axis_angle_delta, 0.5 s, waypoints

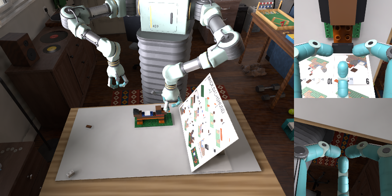R 420 -184 202, 0 0 -100, 5 -100 0, 10, tips 0 -13 133, 11 7 133, -11 7 133. L 430 124 117, -1 0 -100, -65 -76 1, 29, tips 0 25 133, 22 -13 133, -14 -8 129. Base. Camera 1180 269 906, -68 -26 -68, -30 95 -5

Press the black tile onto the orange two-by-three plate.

right position: 0.0 0.0 0.0; rotation: -0.95 0.31 0.03 0.1; gripper: 1.0; index: 0.1 0.0 0.1; middle: 0.0 0.0 0.0
left position: -0.1 0.2 0.0; rotation: 0.09 0.03 1.00 0.1; gripper: 1.3; thumb: 0.0 -0.5 -0.3; index: -0.5 0.8 -0.4; middle: 0.0 0.0 0.0
base: 0.0 0.0 0.0
